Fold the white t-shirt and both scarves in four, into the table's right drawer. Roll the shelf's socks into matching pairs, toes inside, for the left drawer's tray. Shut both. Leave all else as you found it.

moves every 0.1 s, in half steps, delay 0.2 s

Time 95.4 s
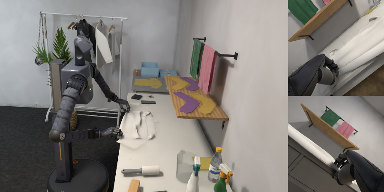C520 R468733651581557509557418506004t517545618i521564623m504565623r487567622l472569610e377694585 L474727751535594496407535509000t516450620i521439626m504443625r488448622l473447609e392665824

R498500502t503524486i500478492m501489497r500495500l500495499 L495504506
R498500504t503525484i500477491m500488496r500495500l500495499 L495504506
R500500504t503526484i499476491m500488496
R500500504m500487496r500497500l500497500
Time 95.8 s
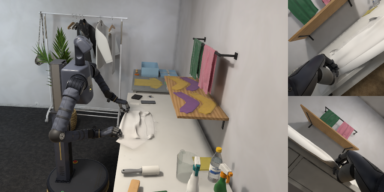C520 R467732651581557509557418506002t518547619i521564624m504563624r487562622l472564609e377694585 L472727751535594497407535509000t516450620i521439626m504443625r488448622l473447609e391665825

R500500502 L497504506
R500502502t503528483i497475490m501487495r500498500l500498500
R502502502m501487495r500498500 L497504506
R502500502t502529482m501486494r500498500l500498500
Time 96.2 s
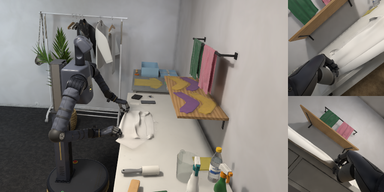C520 R467731651582557509557418506001t518546619i523563625m504562625r487558622l472560609e376694585 L472727751535594496407535509000t516450620i521439626m504443625r488448622l473447609e391664825

Rt500530481r500498500l501498500 L498504504
R500502504i489478491m500490496r500498500l501498500
Rr500498500l500498500 L497506506
Rt501528482i488477491m500491497r500498500l500498500
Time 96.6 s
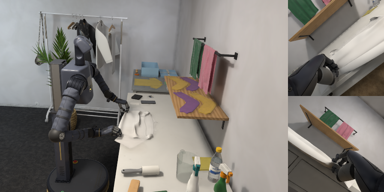C520 R468730651582557509557418506000t521549619i532560625m504555623r487556622l472558609e377693585 L472727751535594497407535509000t516450620i521439626m504443625r488448622l473447609e391664825

R500506502i488476490m501491496r500498500l500498500
Rt502528482 L500504504
Ri490474489m501490496r500498500l500498500
Ri495471487
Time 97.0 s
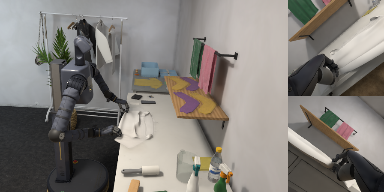C520 R467730651581557509557418506000t518550619i527562626m503555623r487553622l472555609e377693585 L472727751535594496407535509000t516450620i521439626m504443625r488448622l473447609e391664825

Rt504528481i495470487
Ri496469486r500499500l500499500
hold
Rt504529480m502489495
hold
R502502502 L499504506
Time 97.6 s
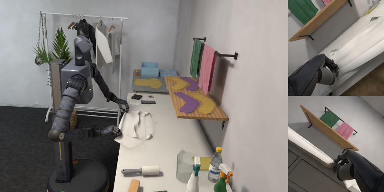C520 R467730651581557509557418506000t517551619i523563627m502554624r487551622l472553609e376693585 L472727751535594496407535509000t516450620i521439626m504443625r488448622l473447609e391664825

R508490503499502506500 L503494506
R516476502499502512500 L508482505
R520468502499500514500 L512476505
R520466504499500514500 L511476507
R520464504499500512500 L511476507
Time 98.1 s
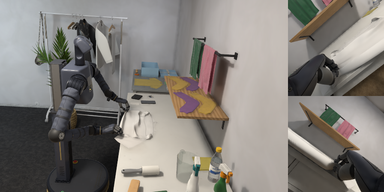C520 R470726651577563508563422506000t517551619i523563627m502554624r487551622l472553609e377693583 L473723751535594496407535509000t516450620i521439626m504443625r488448622l473447609e392663826

R518466504499500512500 L509476507
R512478503 L505486507
L501498506
hold
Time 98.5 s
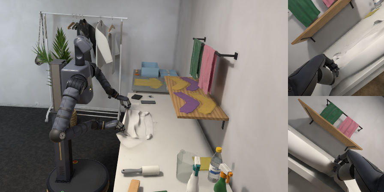C520 R473719651572569508569428507000t517551619i523563627m502554624r487551622l472553609e379692582 L475718751535594496407535509000t516450620i521439626m504443625r488448622l473447609e394660827

hold
hold
R502502504
hold
L497504508
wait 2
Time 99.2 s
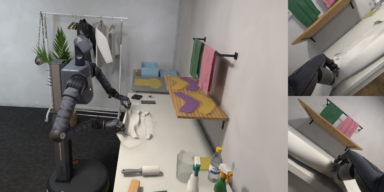C520 R473719651572569508569428507000t517551619i523563627m502554624r487551622l472553609e379692582 L475718751535594496407535509000t516450620i521439626m504443625r488448622l473447609e394660827

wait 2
B499500500
B489500500
B474500500
B462500500
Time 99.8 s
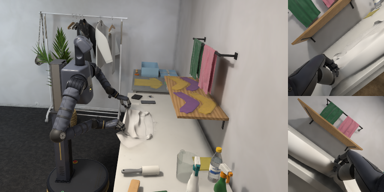C520 R472720651572569508569428507000t517551619i523563627m502554624r487551622l472553609e378692582 L474718751534594496407534509000t516450620i521439626m504443625r488448622l473447609e393660827

B459500500
Li498530486 B466500500
L503506506 B481500500
Lt505470480e512536485
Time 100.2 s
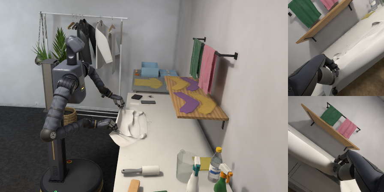C520 R455719651572568508568427507000t517551619i523563627m502554624r487551622l472553609e362692582 L457717751535594496407535509000t516450620i521439626m504443625r488449622l473447609e377660827

Lr500501499
R504504502500500502500
Lm500513493l500501500
hold
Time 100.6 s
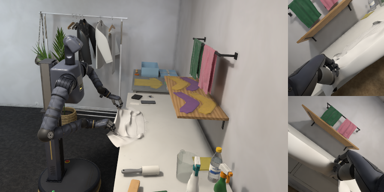C520 R455720651572569508569428507000t517551619i523563627m502554624r487551622l472553609e361692582 L457718751534594497407535509000t517450620i523439626m504444625r488449621l473447609e376659827

hold
hold
R502500504 L499504506
Lt505470480
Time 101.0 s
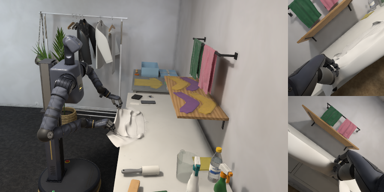C520 R455719651572569508569428507000t517551619i523563627m502554624r487551622l472553609e361692582 L457718751535594497407535509000t517450619i523439626m502447624r488450621l472448609e376659827

hold
R514488503499500506500 L507492507
R534466501499500514500 L519472508r500501500
R544452502498502520500 L527456509500500500500
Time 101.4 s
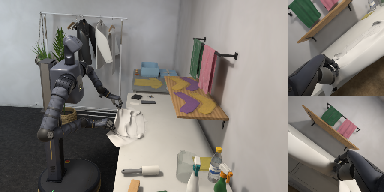C520 R455718651571570508570429507000t517551619i523563627m502554624r487551622l472553609e362692582 L457717751535594496407535509000t517449620i523439627m502447624r488450621l472448609e376659827

R546448502496502522500 L529452507i496531486
R542446504496500522500e568466462 L527452509
R538444504498500522500e570460461 L525452510500498500500
R534444503498502522500e566460466 L523450508
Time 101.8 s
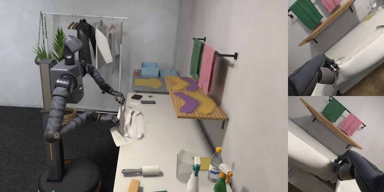C520 R464707651559580506580441509000t517551619i523563627m502554624r487551622l472553609e376693581 L463706752534594497407534509000t517449620i523439627m502447624r488451621l472448609e380655828

R532444505498502520500 L523450508l500501500
R530444505498500518500 L525450510500500502500
R530444505498500516500 L525448510
R528444505499502514500 L523446510500498502500
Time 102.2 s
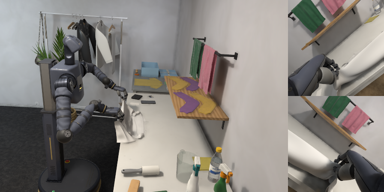C520 R470695651547588505588453509000t517551619i523563627m502554624r487551622l472553609e394691582 L469694752533594497406533509000t517449620i523439627m502447624r488451621l472448609e384652828

R524440504499502512500 L523448510500498502500
R518438506497500512500 L521448508500500504500
R518436506499500514500 L519446510e573542471
R516438506499500514500 L515446510500500504500e575536475
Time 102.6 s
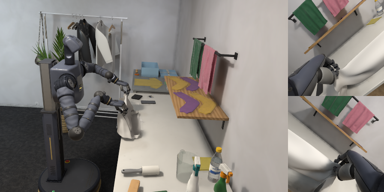C520 R475681651538592504592462510000t517551619i523563627m502554624r487551622l472553609e411687586 L474681752531595497405531509000t517449620i523439627m502447624r488451621l472449609e389653828

R512438505499500512500 L511446511
R508438505499500510500 L505446509
R504438504e514458475 L501444510498498502500
R499438506e509460473 L499444510
